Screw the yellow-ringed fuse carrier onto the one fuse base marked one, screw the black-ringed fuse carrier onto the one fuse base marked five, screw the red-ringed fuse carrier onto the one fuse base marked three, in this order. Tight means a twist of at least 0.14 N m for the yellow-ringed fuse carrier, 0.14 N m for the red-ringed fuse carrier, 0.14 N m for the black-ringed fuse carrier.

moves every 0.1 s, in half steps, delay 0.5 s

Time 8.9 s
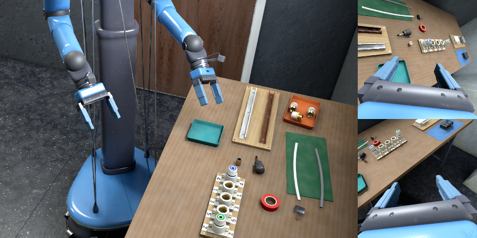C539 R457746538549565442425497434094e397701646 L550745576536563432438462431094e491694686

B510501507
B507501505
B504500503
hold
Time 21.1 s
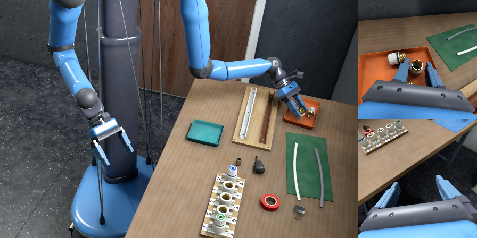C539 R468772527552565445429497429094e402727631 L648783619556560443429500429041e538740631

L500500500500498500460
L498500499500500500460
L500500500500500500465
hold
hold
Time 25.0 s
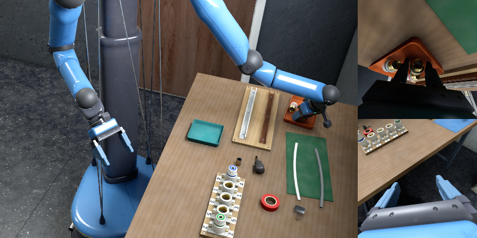C539 R468772527552565445429497429094e402727631 L646787618485589543406501466041e577722614

L503496499454500480500
L501494498451500480500
L499492497444500481500
L498494499443502482500
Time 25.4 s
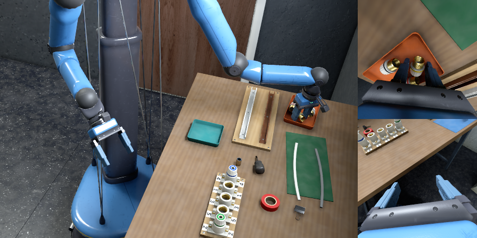C539 R468772527552565445429497429094e402727631 L646787618499600505406501466041e566731624

L500494500448502481500
L500498500460500484500
L501506498474500493500
L499508497484500499500
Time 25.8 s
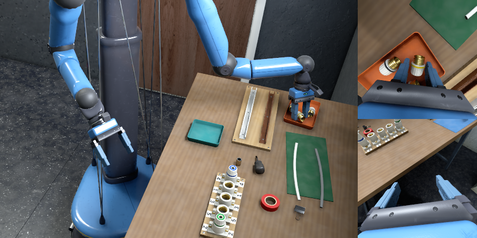C539 R468772527552565445429497429094e402727631 L646786617514594468406502465041e558734631

hold
hold
hold
L500502496
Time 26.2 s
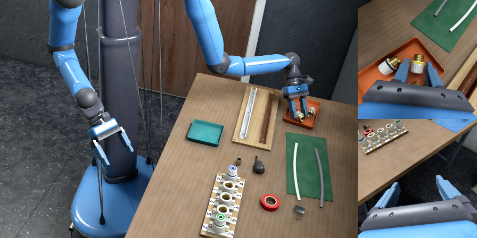C539 R468772527552565445429497429094e402727631 L646786618524575439406502465041e555735635

L503502492
L503502492
hold
hold
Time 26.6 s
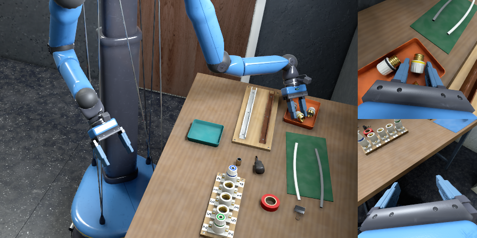C539 R468772527552565445429497429094e402727631 L646786617524572435406500465041e555735635

hold
L500502500500500500460
L500502500500500500460
L500502500500500500460
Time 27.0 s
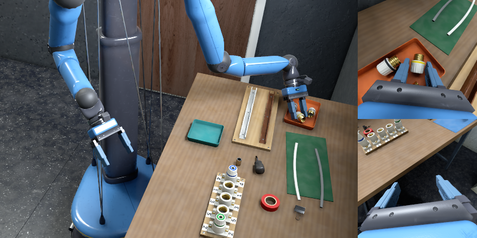C539 R468772527552565445429497429094e402727631 L647786616524572435406500465041e556735635

L501502498500500500465
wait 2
L500492500
L500476500
L500452500
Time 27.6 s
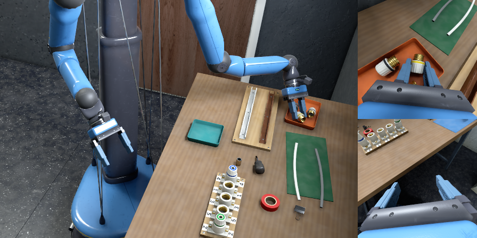C539 R468772527552565445429497429094e402727631 L647786616524572435406500465032e556735635

L500430500
L500438500
L500468500
hold
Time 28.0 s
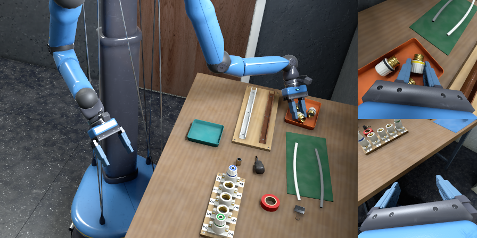C539 R468772527552565445429497429094e402727631 L647785616524572435406500465032e555735635

hold
hold
L474478469513510491500
L449458439524522485500
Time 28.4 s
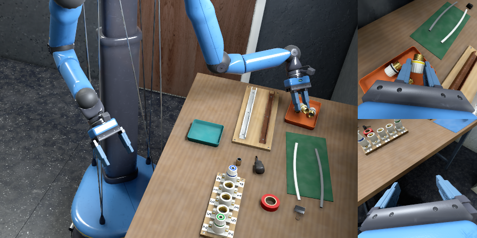C539 R468772527552565445429497429094e402727631 L647773616524572435406500465032e555735635

L438454427529526481500
L439458425529528481500
L437466424529530481500
L438476422529530481500
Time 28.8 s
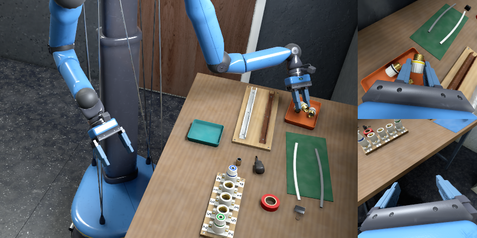C539 R468772527552565445429497429094e402727631 L646772616524572435406501466032e553736633

L436486421530530479500
L436490421530528479500
L436494421530530479500
L435500420531532477500
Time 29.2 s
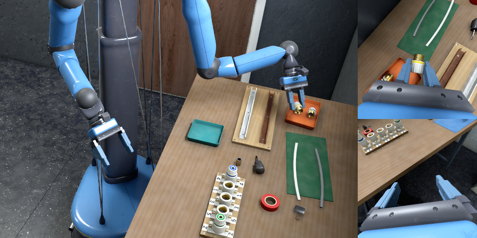C539 R468772527552565445429497429094e402727631 L633763600524582448403521488032e542739627

L436502421533532478500
L437500420533532478500
L437500420532530480500
L437500420529528481500
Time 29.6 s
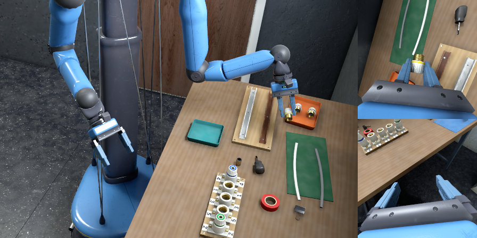C539 R468772527552565445429497429094e402727631 L619760582528589463408536516032e532741624

L437498420530530479500
L437498420533532478500
L437498420532530480500
L437498420529528481500
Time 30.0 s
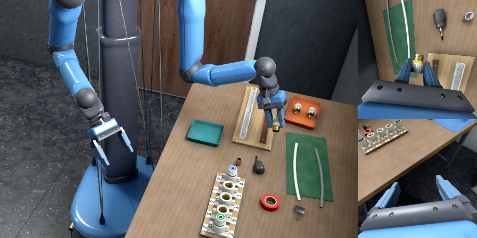C539 R468772527552565445429497429094e402727631 L605760565536591479422542547032e528741623

L439496418530530479500
L439496418533532478500
L439496418535532479500
L439494418535532479500
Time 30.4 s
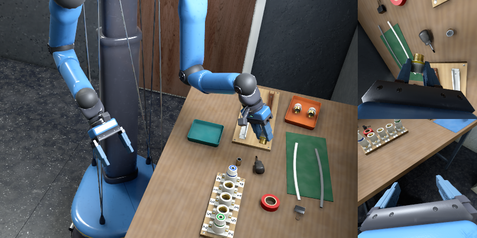C539 R468772527552565445429497429094e402727631 L592760547548587492443538572032e529740615

L437490417533532478500
L440492419529528481500
L457512441521522485500
L476534468513514491500
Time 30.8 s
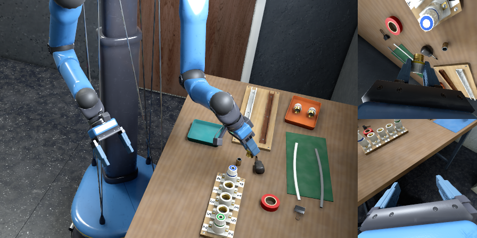C539 R468772527552565445429497429094e402727631 L578759529561579500467525591032e528737601

L491528487507508497500
L499508497
hold
hold
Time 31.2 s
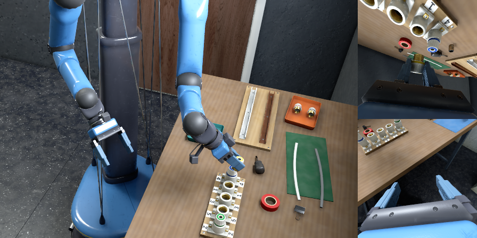C539 R468772527552565445429497429094e402727631 L565758511573568504490505599032e523732587

L500500500
hold
hold
hold
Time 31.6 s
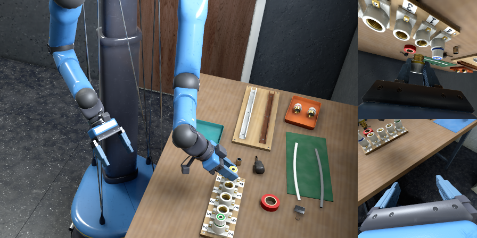C539 R468772527552565445429497429094e402727631 L563763508575566503496500600032e522731586

L496524502498498499500
L493544503
L496532502
L499510502
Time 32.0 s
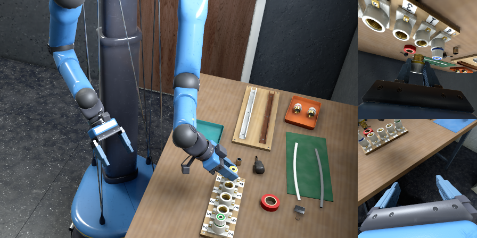C539 R468772527552565445429497429094e402727631 L563763508575566503496501600032e522731586

hold
hold
L500500500
hold
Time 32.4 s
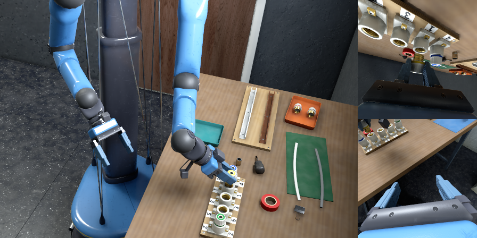C539 R468772527552565445429497429094e402727631 L563769508575566503495501600032e522732586

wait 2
L500506500
L500512500
L500514500
L500512500
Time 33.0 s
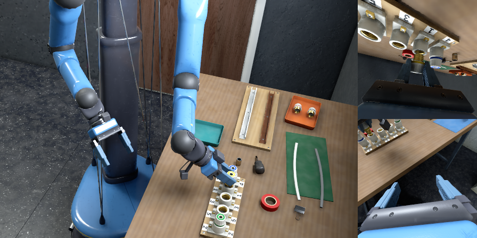C539 R468772527552565445429497429094e402727631 L562769508575566503495501600032e522732587

L500508500
hold
L498502499500500500500
hold
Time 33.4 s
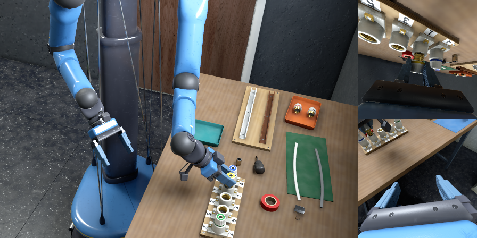C539 R468772527552565445429497429094e402727631 L563771508575566503495501600032e522732586

hold
L498504499500502500510
L498504499500502500508
hold
hold
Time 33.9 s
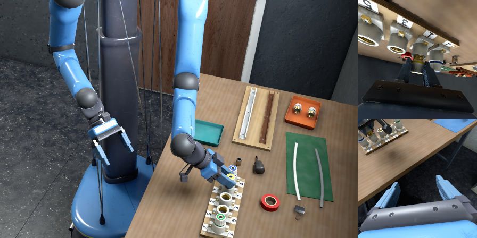C539 R468772527552565445429497429094e402727631 L563772509575566503494501600032e522732586

hold
hold
L501498503496480517500
L500498504491446544500
L499498502483422560500
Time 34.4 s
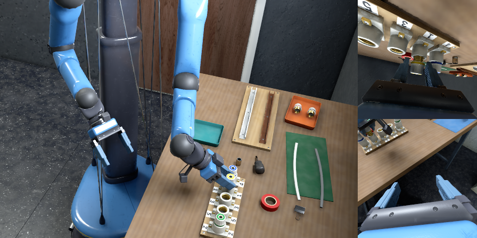C539 R468772527552565445429497429094e402727631 L562773508576565503495501600042e522732587

L497502501473416564500
L496504500464416560500
L496504500454416554500
L496504500456420539500
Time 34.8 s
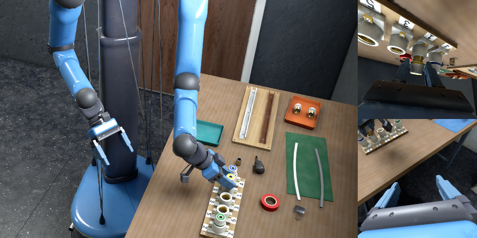C539 R468772527552565445429497429094e402727631 L562773509563576513476503597040e524729581

L496502500469432523500
L497500498484454511500
L498502499495478504500
hold
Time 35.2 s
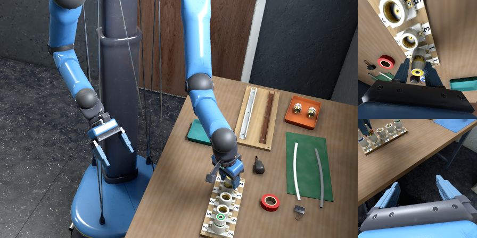C539 R468772527552565445429497429094e402727631 L562774509513598513422502563040e535726578

hold
hold
hold
hold
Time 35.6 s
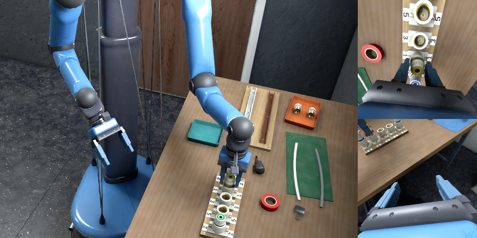C539 R468772527552565445429497429094e402727631 L561774509500600500405500531040e537729583

L500498500
hold
hold
L501500503
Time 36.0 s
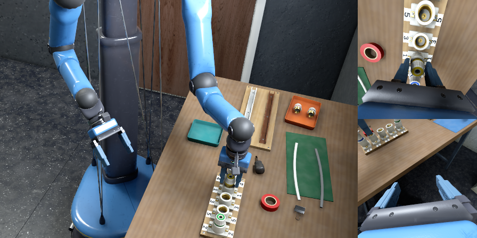C539 R468772527552565445429497429094e402727631 L561774509500600500405500531040e537729583

hold
L500500500498500499460
hold
hold
hold
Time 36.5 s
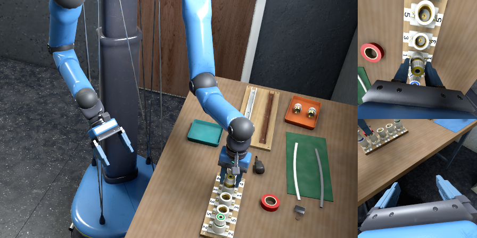C539 R468772527552565445429497429094e402727631 L561774509500600500405500531040e537729583

hold
hold
L502498501500508500500
L502498501500546500500
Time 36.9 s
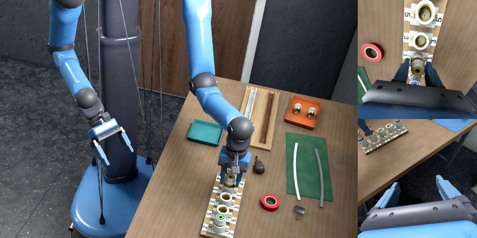C539 R468772527552565445429497429094e402727631 L561774509500600500405501531040e537729584

L500500500500588500500
L500500500500606500500
L500500500502610501500
L500500500502610501500
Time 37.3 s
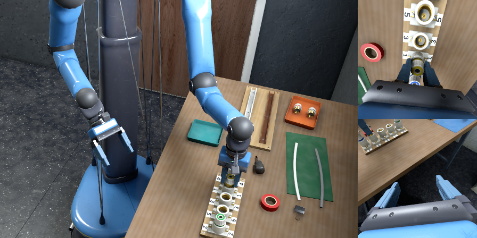C539 R468772527552565445429497429094e402727631 L561774509500600500405500532032e537729584

L499500502500610500500
L501500503500610500500
L501500503502610501500
L501500503502610501500
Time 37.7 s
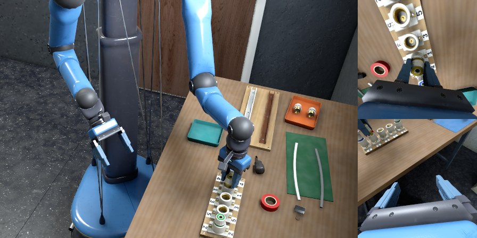C539 R468772527552565445429497429094e402727631 L561774509500600500444500583032e537729584

L501500503500610500500
L501500503500610500500
L501500503502610501500
L501500503500610500500
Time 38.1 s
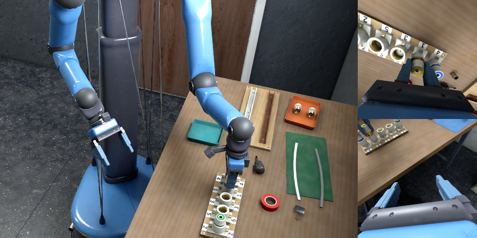C539 R468772527552565445429497429094e402727631 L561774509500600500524500597032e537729584

L501500503500610500500
L501500503501610498500
L501500503501610498500
L501500503500610500500
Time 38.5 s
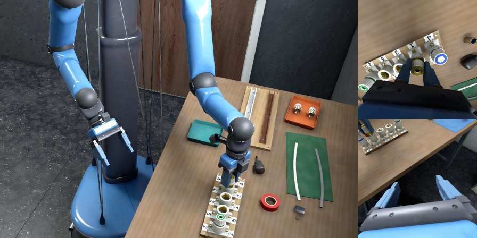C539 R468772527552565445429497429094e402727631 L561774508500600500588500547032e537729584

L501500503500610500500
L501500503501610498500
L501500503501610498500
L502500501500610500500
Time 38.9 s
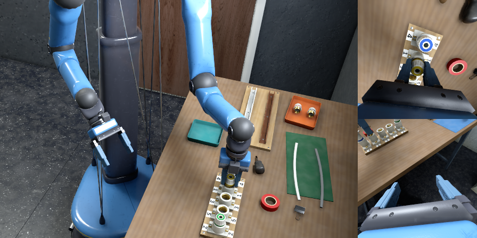C539 R468772527552565445429497429094e402727631 L561774508500600500594500466032e537729584

L502500501500610500500
L502500501500610500500
L502500501500610500500
L502500501500610500500
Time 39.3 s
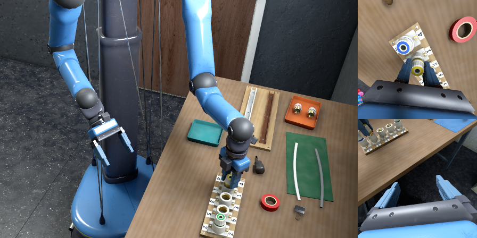C539 R468772527552565445429497429094e402727631 L561774509500600500537500407032e537729584

L502500501500602500500
L502500501500564500500
hold
hold
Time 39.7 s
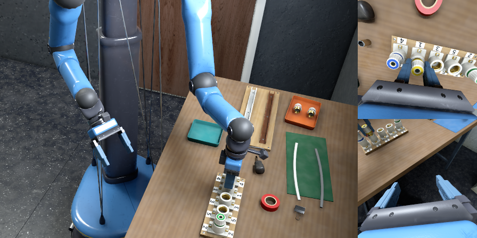C539 R468772527552565445429497429094e402727631 L561775509500600500456500410032e537729584

L502498501500500500500
hold
hold
L502498501500498500510
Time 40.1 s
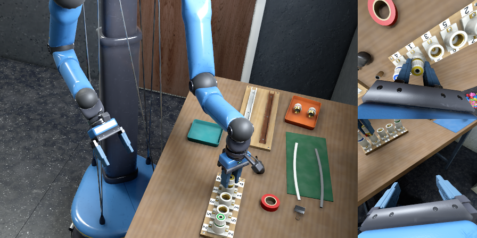C539 R468772527552565445429497429094e402727631 L561775509500600500413500450032e537729584

L502498501500498500507
hold
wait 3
L500500500500492500500
L498500499500454500500
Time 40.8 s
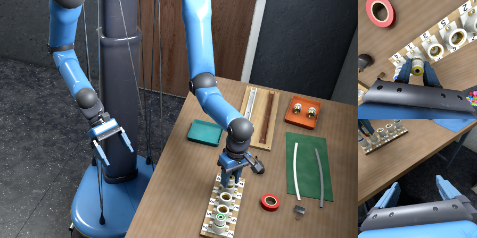C539 R468772527552565445429497429094e402727631 L561775509500600500413500451034e537729584

L500500500500412500500
L500500500500394500500
L500500500500392500500
L499500502501390498500
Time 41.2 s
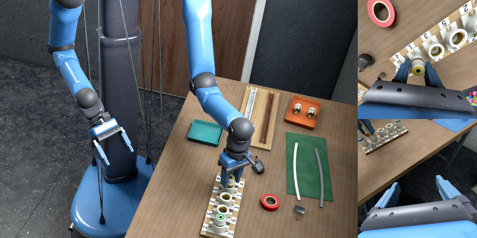C539 R468772527552565445429497429094e402727631 L561775509500600500415500448039e537729584

L499498502501390498500
L500498500500390500500
L500500500500390500500
L500500500500390500500
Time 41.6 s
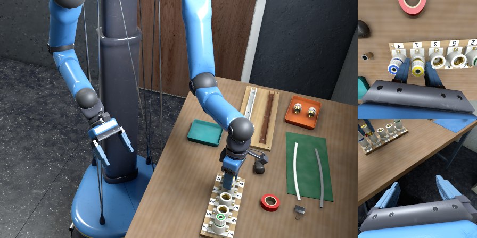C539 R468772527552565445429497429094e402727631 L561775509500600500471500404039e537729584

L500500500500390500500
L500498500500390500500
L500498500500390500500
L500500500500390500500
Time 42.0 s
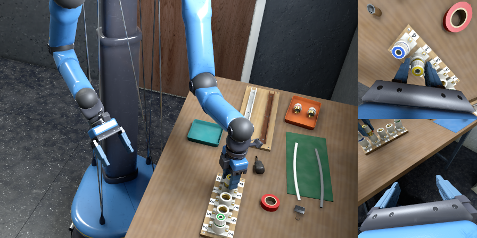C539 R468772527552565445429497429094e402727631 L561775509500600501552501415039e537729584

L500500500500390500500
L500500500500390500500
L500500500500390500500
L500500500500390500500
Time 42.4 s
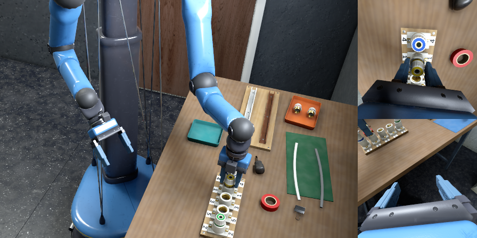C539 R468772527552565445429497429094e402727631 L561774509500600501598500482039e537729584

L500500500500390500500
L500498500500390500500
L500498500500390500500
L500500500500392500500
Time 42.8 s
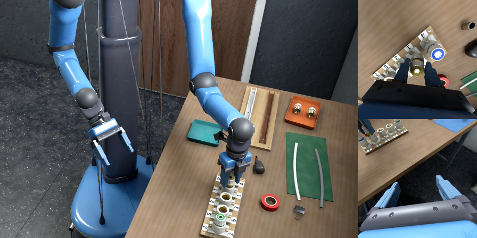C539 R468772527552565445429497429094e402727631 L561775509500600500579500561039e537729584

L499500502500390500500
L499500502500390500500
L500500500500390500500
L500500500500390500500
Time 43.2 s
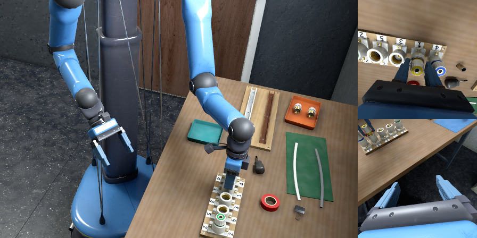C539 R468772527552565445429497429094e402727631 L561774509499600500508500600039e537729584

L500498500501390498500
L500500500501390498500
L500500500500398500500
L500500500500438500500
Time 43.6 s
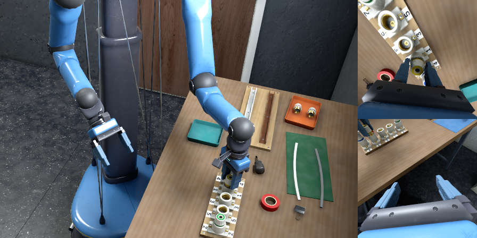C539 R468772527552565445429497429094e402727631 L561775509499600500431500573039e537729584

L500498500500478500500
hold
hold
L500500500500500500460
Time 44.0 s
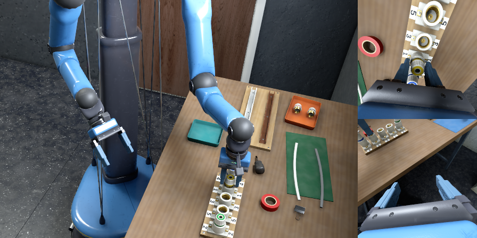C539 R468772527552565445429497429094e402727631 L561775509500600500400500500039e537729584

hold
hold
hold
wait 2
L502500501498508499500
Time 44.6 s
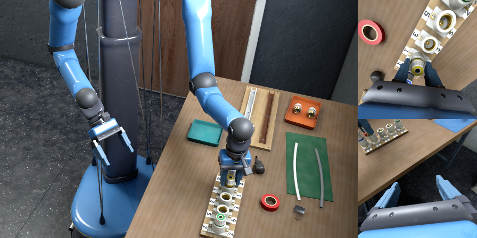C539 R468772527552565445429497429094e402727631 L561775509500600500401500490039e537729584

L500500500498548499500
L500500500500588500500
L500500500500606500500
L500500500500610500500
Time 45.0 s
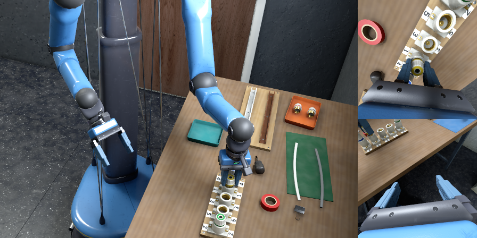C539 R468772527552565445429497429094e402727631 L561775509500600500401500490032e537729584

L500500500500610500500
L500500500500610500500
L500500500500610500500
L500500500500610500500
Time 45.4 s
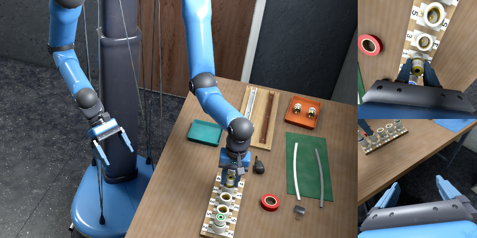C539 R468772527552565445429497429094e402727631 L561775509500600500406500534032e537729584

L500500500500610500500
L499500502500610500500
L499500502500610500500
L499500502500610500500
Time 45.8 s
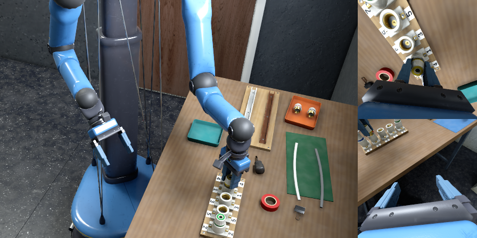C539 R468772527552565445429497429094e402727631 L561775509500600500463500593032e537729584

L499500502500610500500
L499500502500610500500
L499500502502610501500
L501500503502610501500
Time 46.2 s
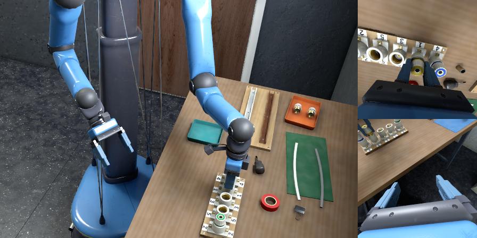C539 R468772527552565445429497429094e402727631 L561775509500600500544500590032e537729584

L501500503500610500500
L501500503500610500500
L501500503500610500500
L501500503500610500500
